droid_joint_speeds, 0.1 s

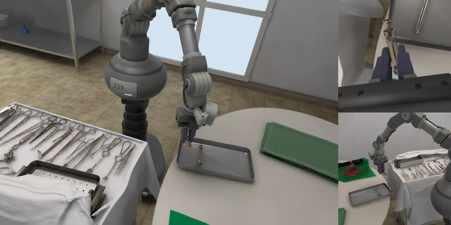R joints -46 51 -3 87 3 42 14, 433 390 125, 0 0 -100, -47 88 0, 16. Torso joints 171. Camera 1075 463 694, -79 -19 -59, -30 95 10

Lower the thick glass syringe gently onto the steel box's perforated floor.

[0.54, -0.04, 0.16, 0.02, -0.19, 0.04, -0.87, 0.85, 0.000]
